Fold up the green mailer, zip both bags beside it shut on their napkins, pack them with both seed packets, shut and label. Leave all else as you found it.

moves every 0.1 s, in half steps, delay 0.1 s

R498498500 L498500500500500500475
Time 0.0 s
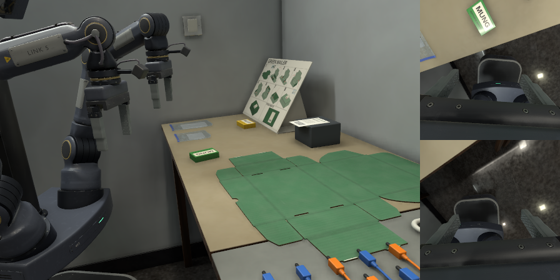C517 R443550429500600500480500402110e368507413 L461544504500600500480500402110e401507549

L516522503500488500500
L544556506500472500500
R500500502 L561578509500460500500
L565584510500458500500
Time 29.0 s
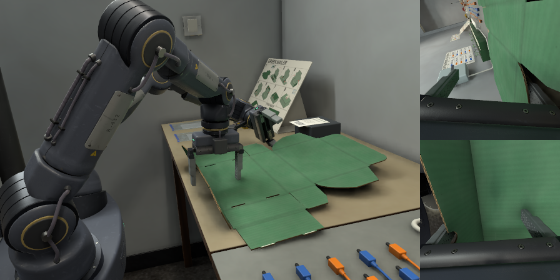C517 R498588445494600498596506527110e472496382 L550573484545520413522592532110e456525517

R496528497 L488484498502502488500
R496518497 L469460492505508470500
L452446487510514455500
L442450483516518448500
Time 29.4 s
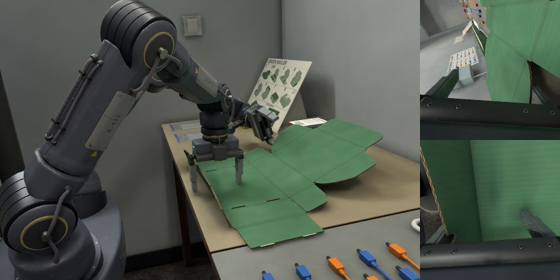C517 R498591446497600499596504527109e473496382 L547569483545517412532589533110e454522518

L439466481524520449500
L434480482531520453500
L432492483535522456500
L432500485538520458500
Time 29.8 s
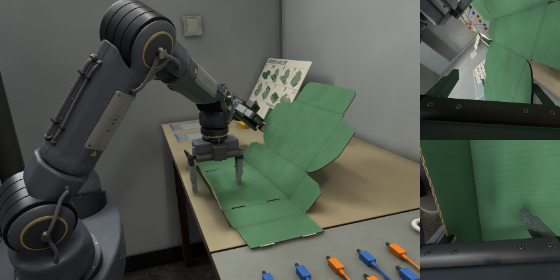C517 R498591446497600499596503527109e472496382 L534562480538516409567563539110e445513520

L441510489540518459500
L457522492538516458500
L470532497537516456500
L478538498537514456500
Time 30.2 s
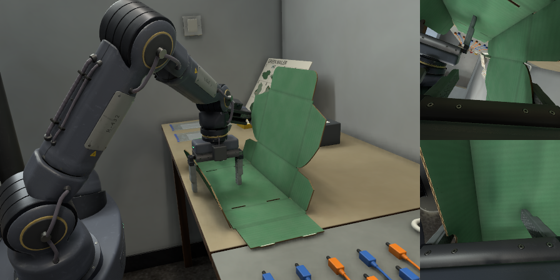C517 R498591446497600499596503527109e473496382 L522564477534531411587525542110e436505518

L484540497535514456500
L486540497535514454500
L485548493532512457500
L484562489527508464500
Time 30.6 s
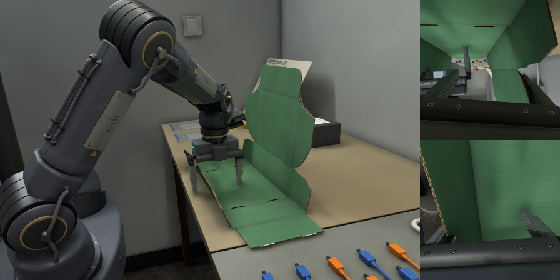C517 R498591446497600499596503527109e473496383 L518572478538541417592482534110e432503519

L486564489518506479500
L493544493507504493500
L496524497
L498520498
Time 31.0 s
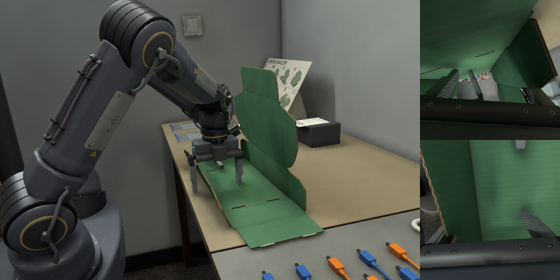C517 R498591446497600499596503527109e473496382 L516583477543545422588460526110e432505522

L498518498
L498518498502500500500
hold
hold
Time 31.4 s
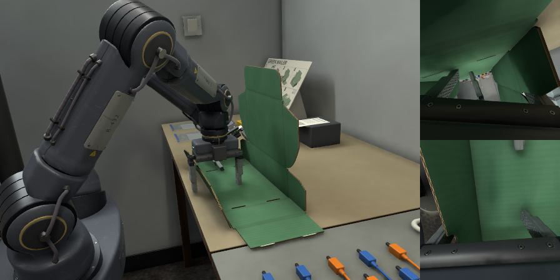C517 R498591446497600499596503527109e473496383 L516584477543544421588461526109e433506522

L498504498
L498494500
L506492501504504499500
L512496502502506498500
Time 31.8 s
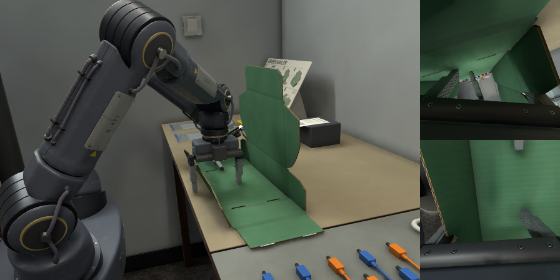C517 R498591446497600499596503527109e473496382 L516584477542545421589462526110e433505522

L512508502
L506518499
hold
L502516500
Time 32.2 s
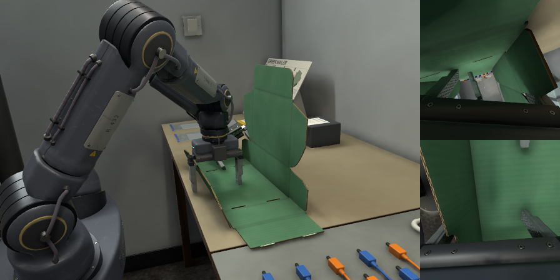C517 R498591446497600499596503527110e473496383 L518584477540544420589462524110e435507522

hold
hold
hold
R494468497499498508460
R495422495499500508460
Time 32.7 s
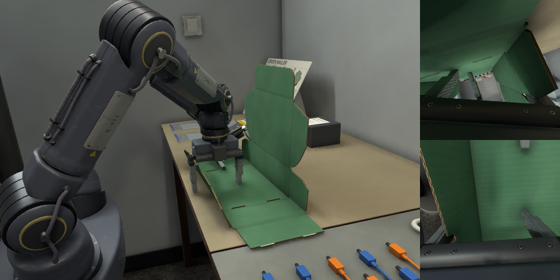C517 R498591446497600499596503527110e473496383 L518584477540544420589462524110e435507522

R496394491499506504460
R492400478502516500460
R489438447507544495460
R485480418510572492471
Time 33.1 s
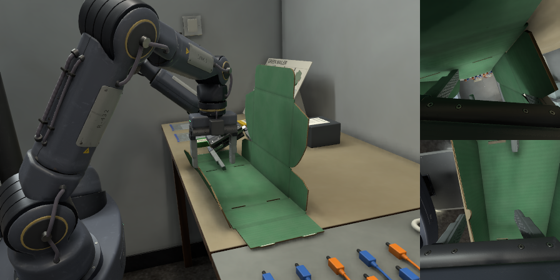C517 R497572443495600500598505522079e466491377 L518584477540544419590463524110e435507522

R482500401512586490500
R482504401512586490500
R484504401512586490500
R484504401512586490500
